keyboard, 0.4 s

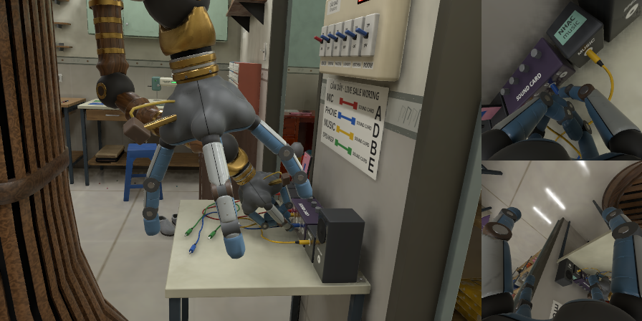R -9 200 488, 25 97 3, -10 0 100, 195, tips 0 -110 179, 109 0 179, 0 109 179, -109 0 179. L 149 427 918, 66 75 6, 9 0 -100, 1, tips 0 5 174, -27 0 110, -1 -15 171, 15 0 140. Base. Camera 1248, 1 26 96, 100 -4 0

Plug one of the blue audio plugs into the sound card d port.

R> d1 L> a8 x1
